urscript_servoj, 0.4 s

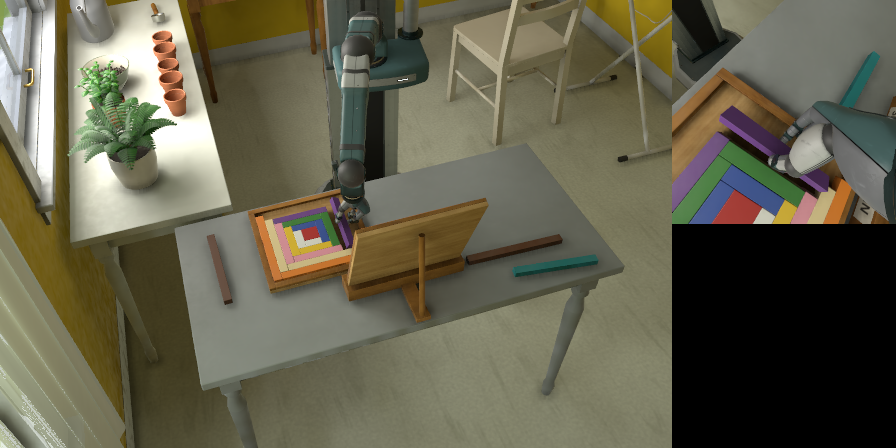R joints 12 65 61 65 -106, 626 -162 809, -10 -57 -82, -16 82 -55, 9, tips 15 31 124, 15 65 125, 7 44 63. Torso joints 620. Base. Camera 1994 -272 2216, -69 4 -72, 12 99 -5
servoj([0.2164, 1.1271, 1.0630, 1.1280, -1.8573])
rq_move(232)
set_thumb([0.015, 0.031, 0.124])
set_index([0.015, 0.065, 0.125])
set_middle([0.007, 0.044, 0.063])
set_torso([0.620])
set_base([0.000, 0.000, 0.0000])

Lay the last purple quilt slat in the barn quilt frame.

servoj([0.2159, 1.1599, 1.0347, 1.1221, -1.8576])
rq_move(255)
set_thumb([0.016, 0.042, 0.121])
set_index([0.017, 0.053, 0.122])
